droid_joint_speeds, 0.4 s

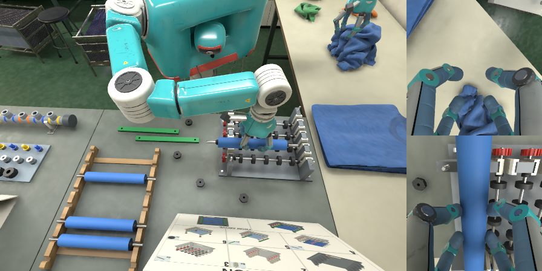R joints 84 32 -66 85 86 -95 -36, 494 -82 905, 0 -1 -100, -24 97 -1, 40, tips 0 -26 122, 27 0 123, 0 27 123, -28 0 123. L joints 82 115 -70 128 -69 86 -90, 305 441 1000, 1 0 -100, -54 -84 -1, 42, tips 0 27 123, 27 0 123, 0 -28 123, -27 0 123. Torso joints 382. Base. Camera 721 -347 1417, -51 24 -83, 46 89 -3

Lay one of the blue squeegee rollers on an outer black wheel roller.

[0.11, -0.46, -0.10, -0.72, -0.07, 0.12, -0.24, 0.80, 0.000, 0.000, 0.000, 0.000, 0.000, 0.000, 0.000, 0.000, 0.000, 0.000, 0.000, 0.000, 0.01, 0.00, 0.01, 0.00, 0.00, 0.01, 0.01, 0.67, 0.000, 0.000, 0.000, 0.000, 0.000, 0.000, 0.000, 0.000, 0.000, 0.000, 0.000, 0.000, -0.002, 0.000, 0.000, 0.000]
